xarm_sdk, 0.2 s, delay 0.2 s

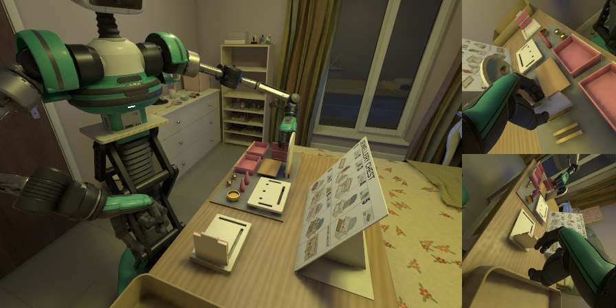R 478 -244 186, 40 11 -91, -11 99 7, 40, tips 15 19 124, 24 74 125, 6 74 125, -10 40 66, -22 39 60. L 415 538 104, 1 -1 -100, -27 96 -1, 29, tips 15 -25 124, 23 -68 126, 6 -69 125, -10 -40 66, -22 -39 60. Base. Camera 840 -406 575, -55 69 -46, 78 62 -1
right.set_servo_cartesian([478.0, -244.3, 186.2, 175.9, 24.0, -175.1])
right.set_gripper_position(356)
right.move_thumb(14.9, 19.2, 124.2)
right.move_index(23.6, 74.4, 125.5)
right.move_middle(6.1, 74.4, 125.2)
right.move_ring(-9.7, 40.0, 66.2)
right.move_little(-21.6, 39.1, 59.6)
left.set_servo_cartesian([415.2, 538.1, 103.7, -179.5, 0.3, -164.2])
left.set_gripper_position(255)
left.move_thumb(15.4, -24.6, 124.5)
left.move_index(23.2, -68.4, 125.7)
left.move_middle(5.9, -68.5, 125.2)
left.move_ring(-9.8, -40.2, 66.1)
left.move_little(-21.6, -38.8, 59.6)
base.move(0.0, 0.0, 0.0)

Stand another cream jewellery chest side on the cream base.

right.set_servo_cartesian([477.9, -244.5, 186.3, 175.9, 24.0, -175.1])
right.set_gripper_position(354)
right.move_thumb(15.3, 19.2, 124.1)
right.move_index(23.5, 74.5, 125.5)
right.move_middle(6.0, 73.9, 125.4)
right.move_ring(-9.7, 40.0, 66.8)
right.move_little(-20.5, 38.7, 59.6)
left.set_servo_cartesian([415.4, 538.4, 89.9, -179.7, 0.4, -164.3])
left.move_thumb(15.1, -24.1, 124.4)
left.move_index(23.3, -68.0, 125.7)
left.move_ring(-9.9, -40.1, 65.6)
left.move_little(-21.4, -38.8, 59.6)
base.move(0.0, -0.1, 0.0)
